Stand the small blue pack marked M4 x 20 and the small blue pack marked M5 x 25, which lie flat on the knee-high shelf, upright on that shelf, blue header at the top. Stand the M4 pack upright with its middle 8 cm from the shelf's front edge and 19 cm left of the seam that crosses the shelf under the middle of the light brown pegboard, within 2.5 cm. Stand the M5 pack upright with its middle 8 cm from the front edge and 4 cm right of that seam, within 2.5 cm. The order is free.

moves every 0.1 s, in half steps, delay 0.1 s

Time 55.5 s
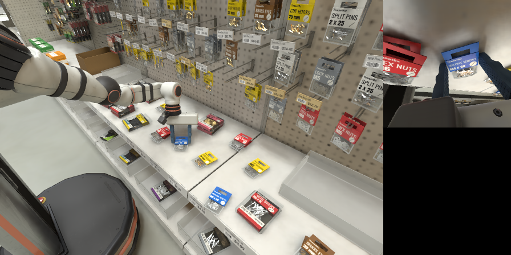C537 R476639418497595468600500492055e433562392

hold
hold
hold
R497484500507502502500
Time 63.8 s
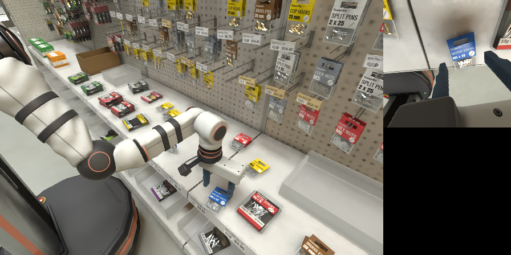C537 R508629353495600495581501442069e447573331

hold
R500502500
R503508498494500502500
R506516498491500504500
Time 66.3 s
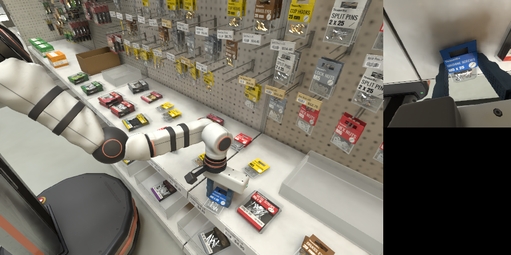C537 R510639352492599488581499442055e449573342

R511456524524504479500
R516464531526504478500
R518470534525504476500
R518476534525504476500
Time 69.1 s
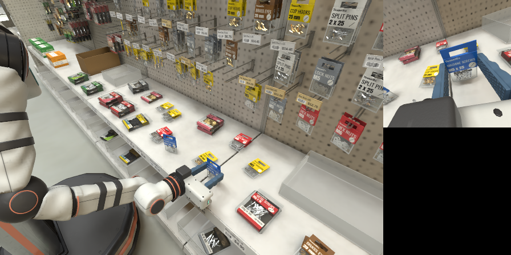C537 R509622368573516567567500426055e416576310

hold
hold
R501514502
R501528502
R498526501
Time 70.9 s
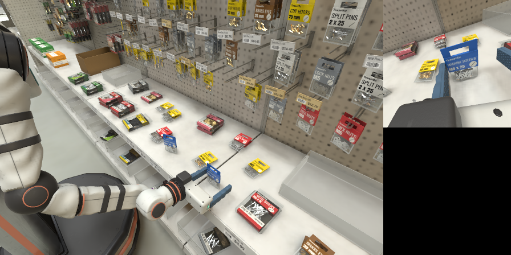C537 R508628369573516567567500426090e416580316

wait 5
R500500503
hold
hold
hold
R485496497
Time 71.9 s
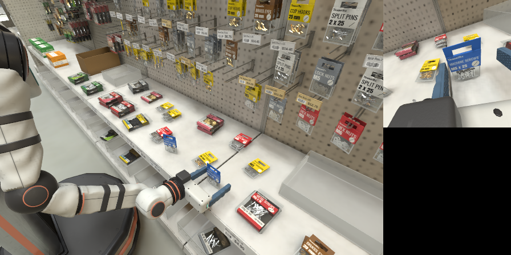C537 R508628370573516567567500426090e415580317

R470494490
R461488482
R459482473
R458482469
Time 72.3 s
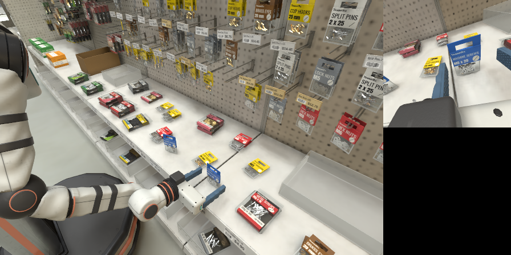C537 R502627367573517566567500426090e411578312

R461484469
R477488480
hold
hold
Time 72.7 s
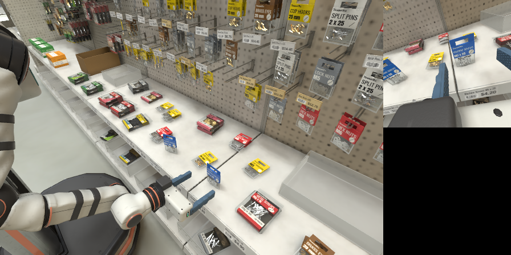C537 R495624361573517566567500426090e407571303

hold
hold
hold
hold
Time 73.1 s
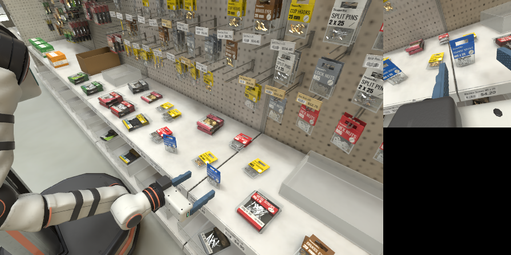C537 R495624361573516567567500426090e408571303

hold
hold
hold
hold
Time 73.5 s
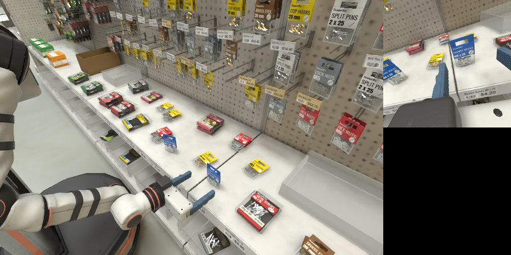C537 R495624361573516567567500426090e407571303

hold
hold
hold
hold
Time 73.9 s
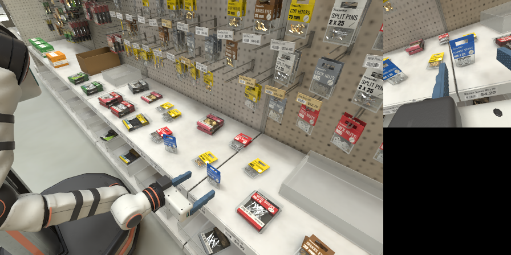C537 R495624361573516567567500426090e407571303

done
